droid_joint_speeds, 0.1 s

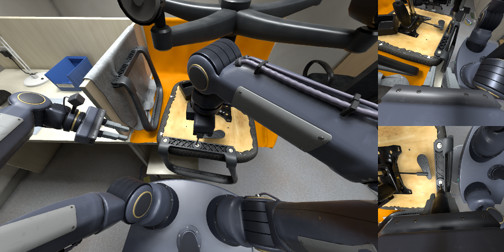R joints -94 12 -42 96 -7 86 140, 269 9 235, 10 3 -99, -99 -5 -10, 27. L joints -10 -26 -37 115 15 87 78, 244 276 190, 20 -74 -65, -97 -26 0, 26. Torso joints 317. Base. Head 9 54. Camera 42 12 571, 57 9 -81, 15 -99 0

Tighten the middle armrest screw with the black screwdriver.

[0.01, 0.00, 0.00, 0.05, 0.00, -0.05, 0.00, 1.00, 0.00, 0.00, 0.00, 0.00, 0.00, 0.00, 0.00, 0.76, 0.000, 0.000, 0.000, 0.00, 0.00, 0.00]
